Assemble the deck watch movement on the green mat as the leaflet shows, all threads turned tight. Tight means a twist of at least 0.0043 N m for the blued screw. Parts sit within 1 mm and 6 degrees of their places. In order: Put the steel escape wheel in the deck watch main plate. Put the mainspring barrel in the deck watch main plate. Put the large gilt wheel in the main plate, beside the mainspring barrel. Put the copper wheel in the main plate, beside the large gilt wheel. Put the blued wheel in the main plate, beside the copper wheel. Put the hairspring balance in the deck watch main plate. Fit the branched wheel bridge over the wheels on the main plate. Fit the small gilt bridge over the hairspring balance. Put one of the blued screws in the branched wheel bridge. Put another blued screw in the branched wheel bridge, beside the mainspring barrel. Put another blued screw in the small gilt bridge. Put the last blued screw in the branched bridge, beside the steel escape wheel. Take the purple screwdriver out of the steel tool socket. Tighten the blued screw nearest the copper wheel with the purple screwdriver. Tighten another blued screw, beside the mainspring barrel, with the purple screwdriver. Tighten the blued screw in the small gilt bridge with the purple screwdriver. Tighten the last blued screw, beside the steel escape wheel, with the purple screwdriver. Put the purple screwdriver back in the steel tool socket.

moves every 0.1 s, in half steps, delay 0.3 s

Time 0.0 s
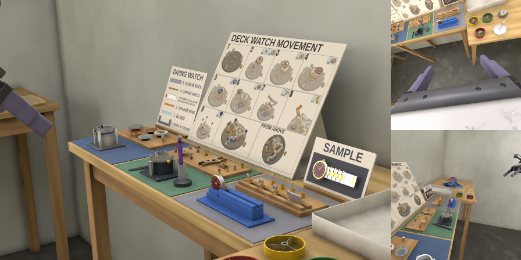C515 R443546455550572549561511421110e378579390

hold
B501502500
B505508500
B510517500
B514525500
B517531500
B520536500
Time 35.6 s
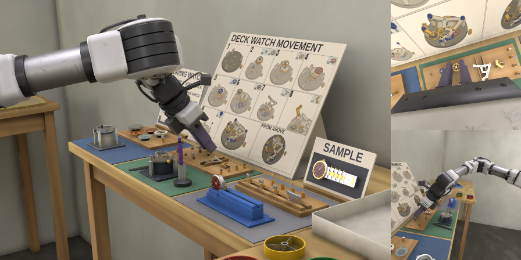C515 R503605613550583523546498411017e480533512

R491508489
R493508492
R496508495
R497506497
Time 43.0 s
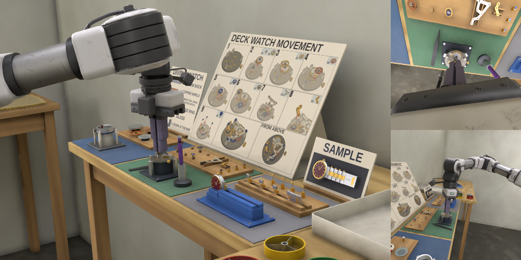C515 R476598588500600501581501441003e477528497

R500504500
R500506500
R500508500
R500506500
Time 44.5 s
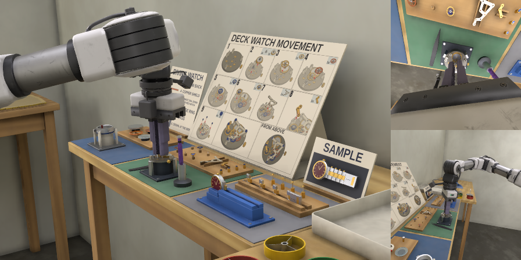C515 R476600588500600501583501444007e477529497

R500494500
R500486503500502500516
R503484516500512500500
R506486532500522500500
R507490544500530500500
R508494552500532500500
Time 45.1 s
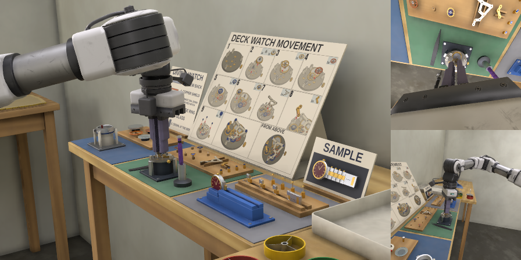C515 R476598589500600501581501441007e477528498

R512500556500534500500
R512502559500534500500
R512504559500534500500
R510506557500534500500
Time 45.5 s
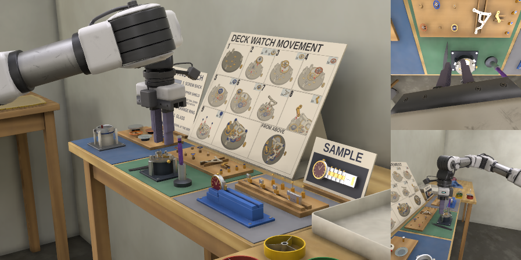C515 R478596600500600501565501424023e478527509

R510510557502534499500
R510514557502532499500
R509520553502532499500
R508524546500530500500
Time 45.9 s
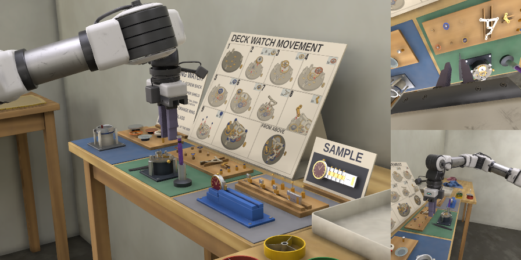C515 R481598612500600501544501410023e479528522

R508526530500522500500
R503526516500512500500
R500516506
R501504502
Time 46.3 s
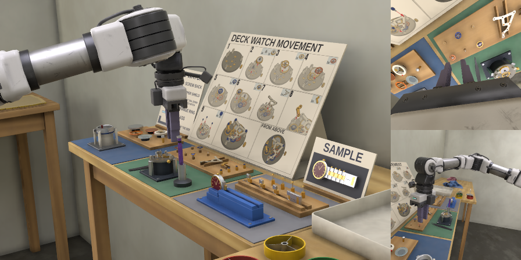C515 R482603622500600500524500403023e478531532

R501500502502500499500
R500500500
hold
hold
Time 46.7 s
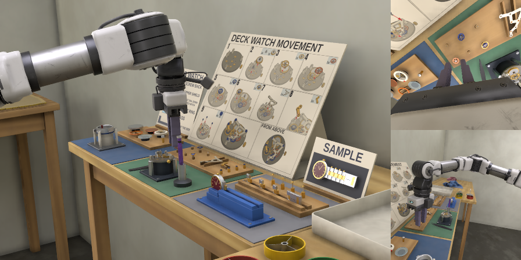C515 R483605622500600501522501402023e478532532

R502500499
R503504497
R503508497
R502510499
R500510500
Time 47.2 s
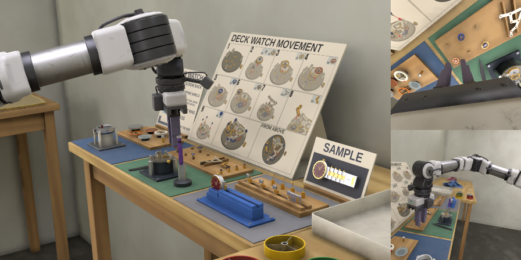C515 R483605622500600501522501402023e478532532

R500508500
hold
hold
R500500500500500500486
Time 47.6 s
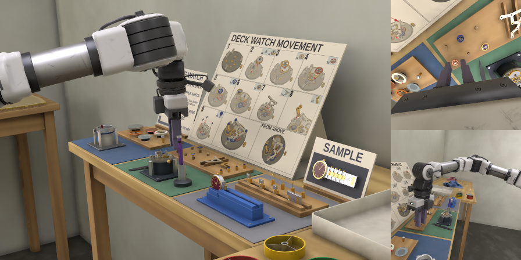C515 R483607622500600501522501402023e478533532

hold
hold
hold
hold
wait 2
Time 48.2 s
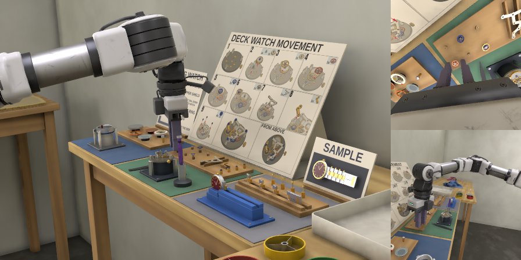C515 R483607622500600501522501402015e478533532

R500500500500500500495
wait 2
R500492500
R497484497
R495470486
R494458468
R490458440
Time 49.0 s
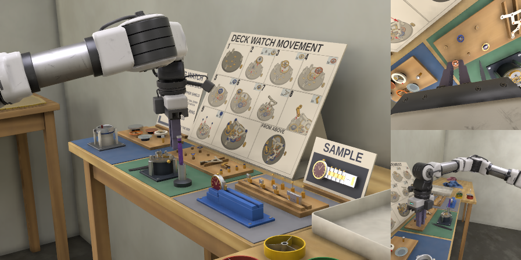C515 R483606622500600501522501402014e478532532

R483468414e503476415
R481478400498500501500e500480402
R481488397e494482402
R484500405e491488410
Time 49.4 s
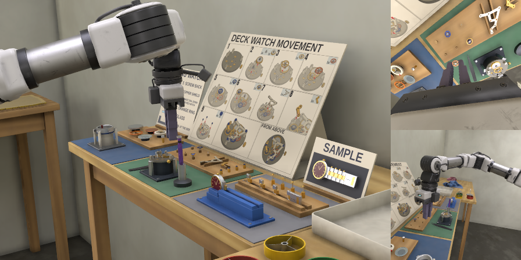C515 R480597610501600501522501402014e478526519

R484506418e488492423
R488512441e491500447
R494514463
R497510484
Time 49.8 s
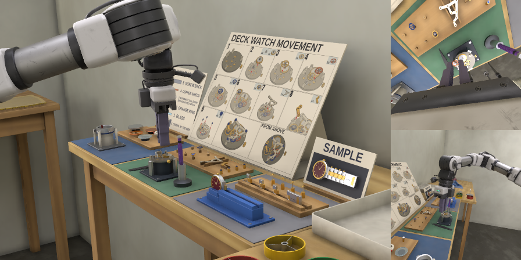C515 R477596590500600501522501402014e476523500

R500504494
hold
hold
hold
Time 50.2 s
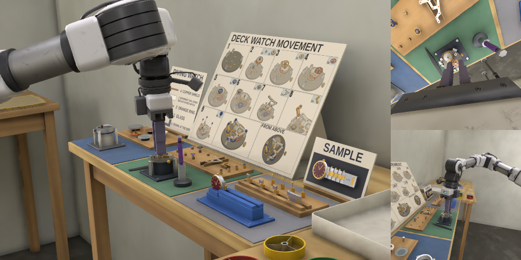C515 R476598585500600501522501402014e476524495

R500502500
R500504500500502500500
R500504500
R500504500
R500506500
R500506500
hold
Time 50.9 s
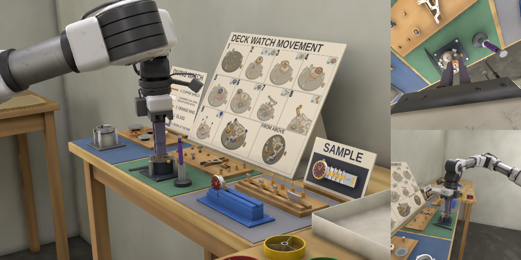C515 R476599585500600501521501402014e476524495

hold
hold
R500500500500500500510
R500500500500500500505
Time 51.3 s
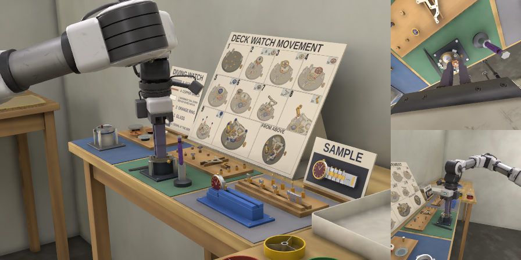C515 R476600585500600501521501402014e476525495

hold
hold
hold
hold
hold
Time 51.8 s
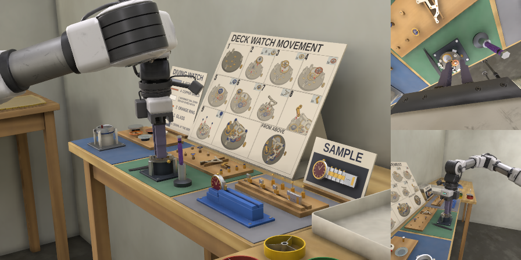C515 R476600585500600501521501402019e476525495

hold
R500494500
R501486502500500500503
R509484516500492500500
R519486534500484500500
R532492552500478500500
R541496565500474500500
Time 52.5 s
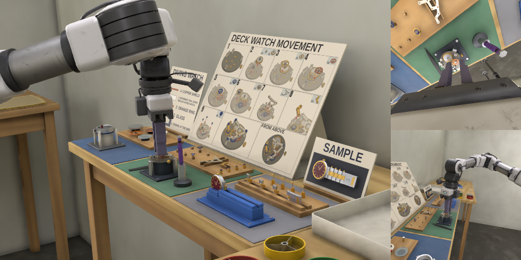C515 R477598586500600501523501403019e476524496

R545500572500470500500
R545504575502470499500
R545512575502472499500
R543518571500472500500
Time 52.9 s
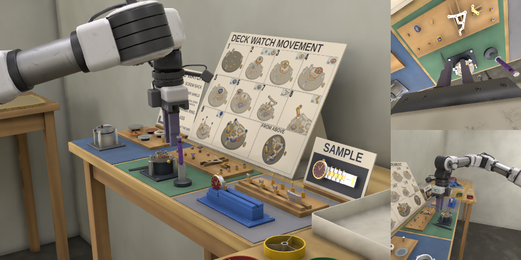C515 R485597599500600501541501409022e478527509

R537524561500474500500
R529526549502478499500
R519526531502486499500
R510524515500492497500
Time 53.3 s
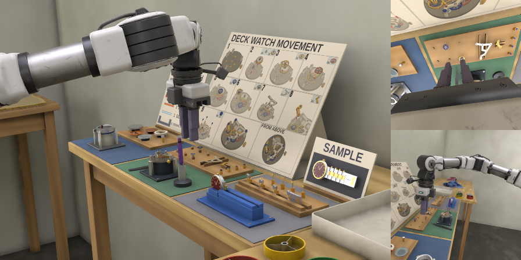C515 R494600614499600500559501419022e479533525

R504516505
hold
hold
hold
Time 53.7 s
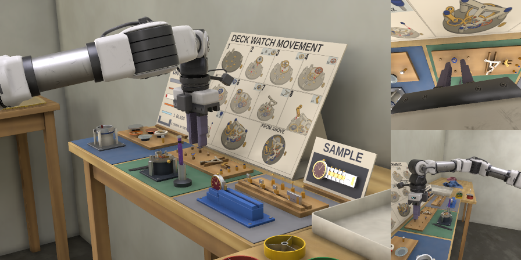C515 R496605618500600500565500424022e479536530

R500502503
R498504504
R498506504
R501506502
R500506500
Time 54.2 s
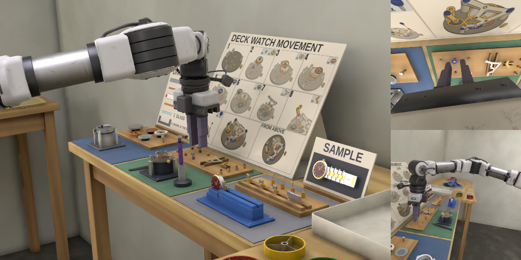C515 R496605619500600501565500424022e479536530

R500506500
R500504500
R500502500
R500500500500500500486
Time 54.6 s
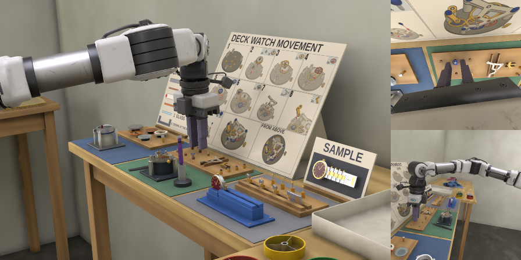C515 R496607619500600501565500424022e479537530

hold
R500500500
hold
hold
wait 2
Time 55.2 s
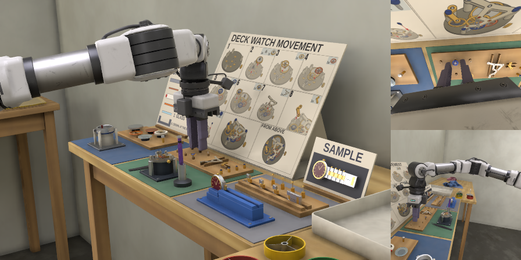C515 R496607619500600501565500424016e479537530

R500500500500500500495
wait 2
R500492500
R499484498
R494472490
R486464478
R472462458
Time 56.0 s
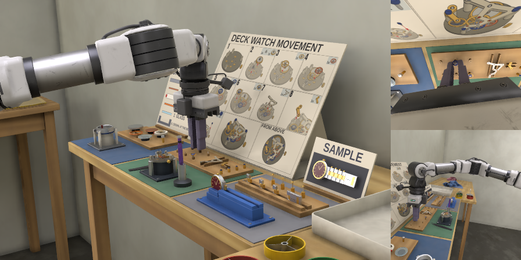C515 R496606619500600501565500424012e479536530

R457468439
R451476426498498501500
R451484423
R449492423
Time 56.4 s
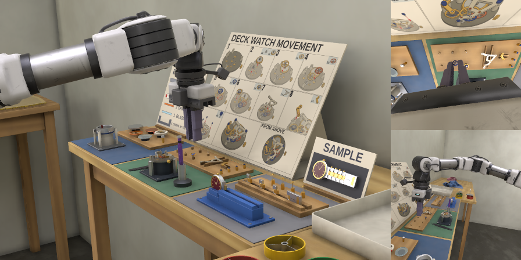C515 R492599612501600501565500424012e479530520

R450496424
R454502432
R463506442
R473508460
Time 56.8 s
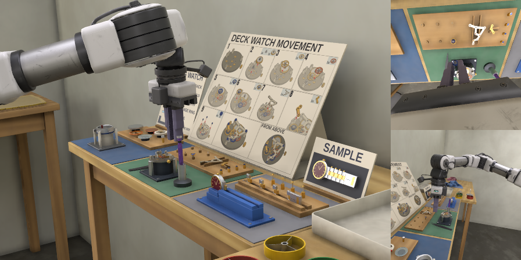C515 R481596596501600501565500424012e478526504

R483510475
R492506488
hold
R500500500
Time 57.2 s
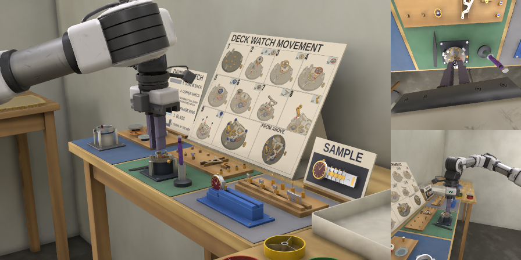C515 R474597585500600501565500424012e476525495

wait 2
R500500500500502500500
R500500500500506500500
hold
R500502500
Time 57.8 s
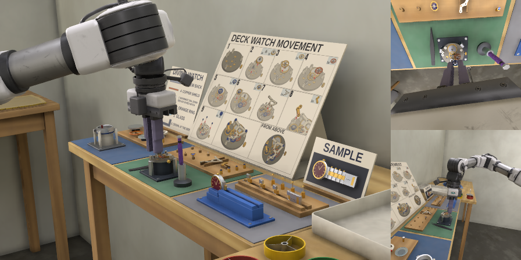C515 R473597584500600500565500424012e476525495

R500504500
R500508500
R500510500
R500508500
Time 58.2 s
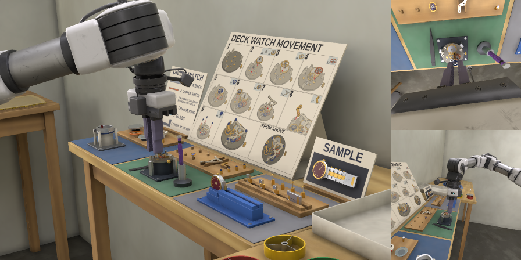C515 R473598584500600500563500423012e476525495

R500506500
R500506500
hold
hold
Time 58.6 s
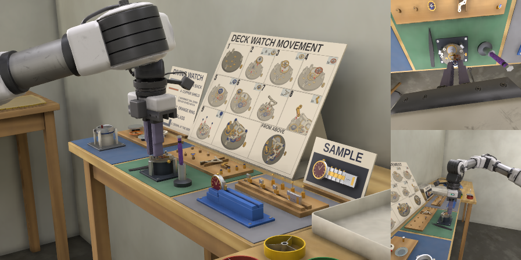C515 R473599584500600500563500423012e476526495

hold
R500500500500500500510
R500500500500500500504
hold
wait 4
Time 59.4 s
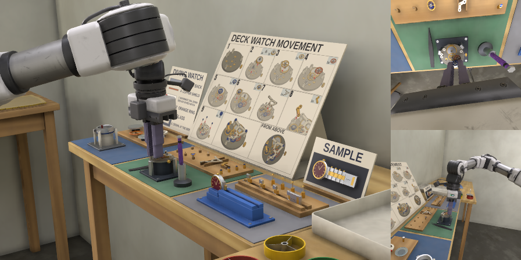C515 R473600584500600500563500423012e476526495

hold
R500494500
R501486502500502500507
R508482509500512500500
R516482521500522500500
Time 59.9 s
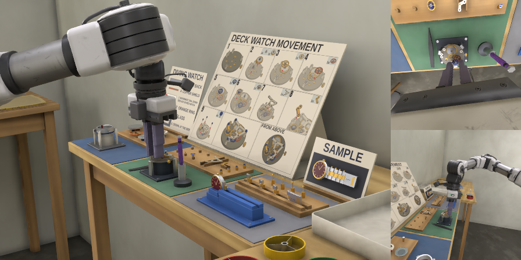C515 R473599584500600500563500423016e476526495

R523486530500530500500
R527492534500534500500e506502532
R529498536500536500500
R530502537500536500500
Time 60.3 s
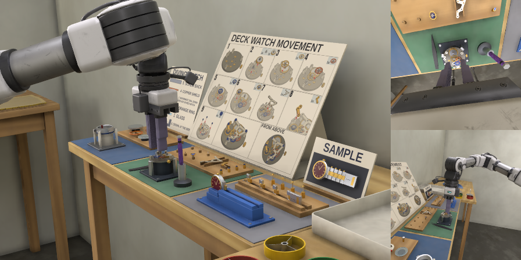C515 R476596588500600500552500414023e476524498

R530504540502536499500
R530506540502534499500
R530512537500534500500
R529516536500534500500
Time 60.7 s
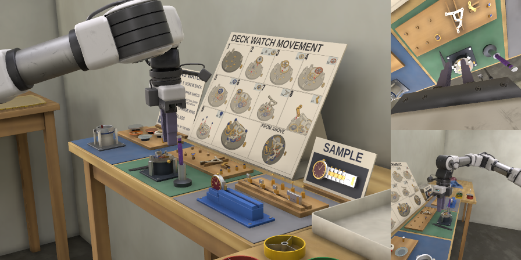C515 R483596596500600500527500404023e478525506

R527522534502536499500
R523528530502534499500
R517532520500522500500
R511528512500512500500
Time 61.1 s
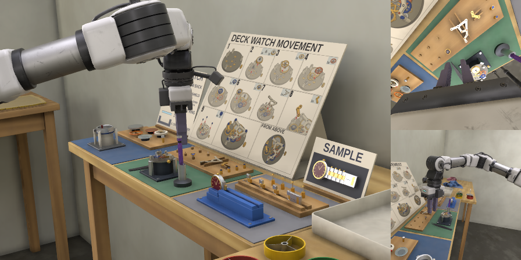C515 R489599604500600500501500400023e479527515

R504516505
hold
R500500500
hold
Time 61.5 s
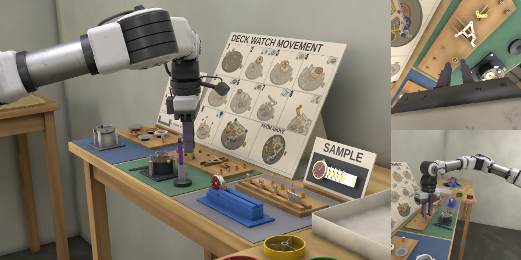C515 R491605607500600500490500401023e479530519

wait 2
R499502498
R500504497
R502506499
R502508499
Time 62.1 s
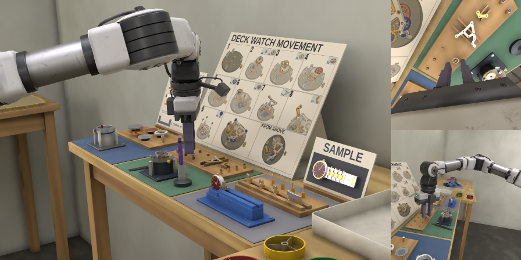C515 R491605607500600500490500400023e479530518

R500510500
R500508500
hold
hold
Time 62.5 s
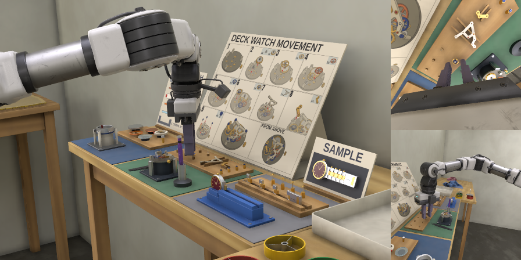C515 R491606607500600500490500400023e479531518

R500500500500500500486
hold
hold
hold
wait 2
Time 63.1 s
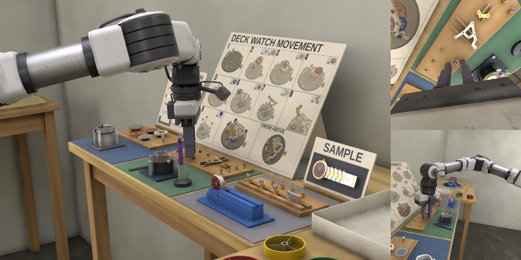C515 R491607607500600500490500400023e479531518

hold
R500500500500500500494
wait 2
R500492500
R497482500
R491468492
R479456482
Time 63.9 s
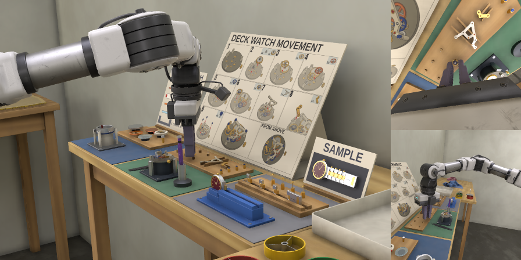C515 R491607607500600500490500400014e479531518

R454454463
R434464449
R430480444
R436496447498498501500
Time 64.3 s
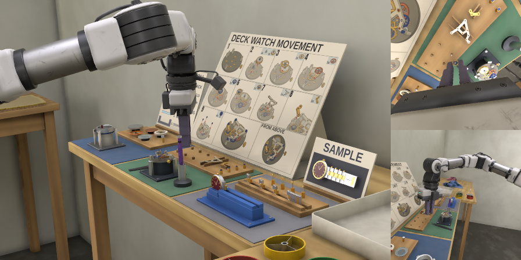C515 R486599603500600501490501400014e478525513

R453506461
R470510475
R485508489
hold
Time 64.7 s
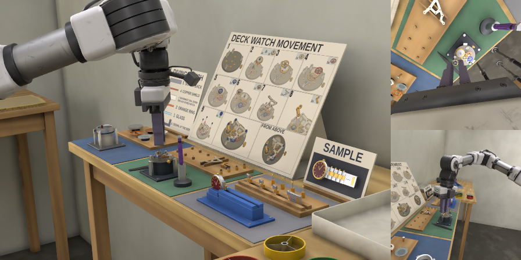C515 R473596592500600500491500400014e476520503

hold
hold
R502500499500498500500
R503500497500494500500
hold
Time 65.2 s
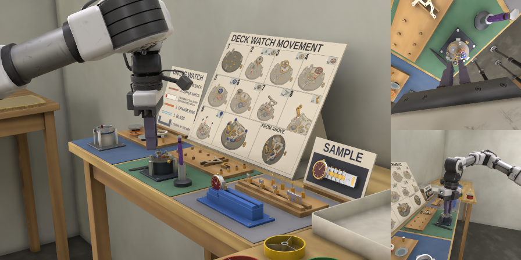C515 R471597591500600500491500400014e476520502

R500502500
R500506500
R500508500
R500508500
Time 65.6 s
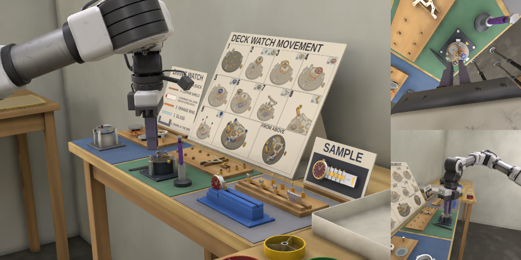C515 R472597590500600500494500400014e476520502

R500508500
R500508500e503508500
R500508500e503508500
Re503508500
